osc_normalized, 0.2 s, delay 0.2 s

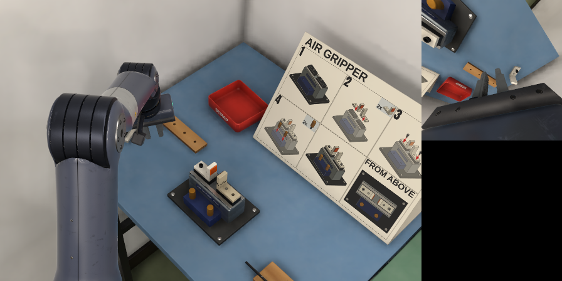R 548 254 917, 22 9 -97, -70 71 -10, 19. Base. Camera -84 -328 1915, 53 35 -77, 56 -83 1

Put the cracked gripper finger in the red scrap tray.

[-0.054, -0.315, 0.116, 0.058, -0.054, -0.402, 0.66, 0.000, 0.000, 0.000]
